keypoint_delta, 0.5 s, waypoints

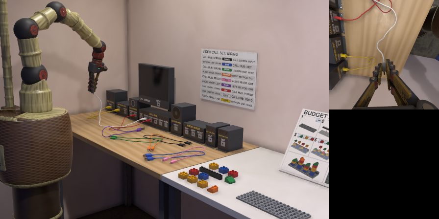R -454 427 2549, -21 97 15, -62 -1 -79, 11. Base. Camera 1451, 0 21 98, 100 0 0

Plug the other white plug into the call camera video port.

R442482488445492460483493469 B500500500
